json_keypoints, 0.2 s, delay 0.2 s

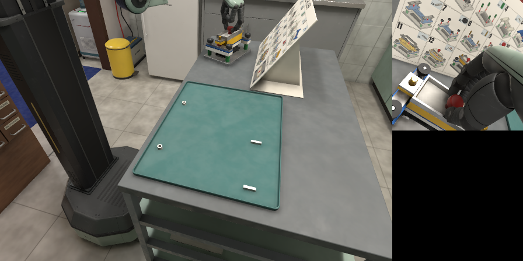R 486 447 1008, 1 0 -100, 96 -29 1, 18, tips 20 37 148, 31 73 150, 8 74 150, -13 51 68. Camera 704 -603 1370, -24 69 -68, 94 34 1
{"arm": {"points": [484.8, 447.5, 1127.9, 467.5, 452.6, 1007.7, 503.8, 441.7, 1008.0], "thumb": [19.5, 36.8, 148.5], "index": [30.6, 73.4, 149.7], "middle": [7.5, 74.4, 149.6], "ring": [-13.4, 50.7, 67.6]}}

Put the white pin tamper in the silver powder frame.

{"arm": {"points": [484.9, 447.4, 1127.4, 464.4, 453.5, 1007.3, 507.0, 440.7, 1007.6], "thumb": [19.5, 31.8, 148.8], "index": [30.8, 78.6, 150.0], "middle": [7.5, 78.8, 149.8], "ring": [-13.4, 50.7, 67.5]}}
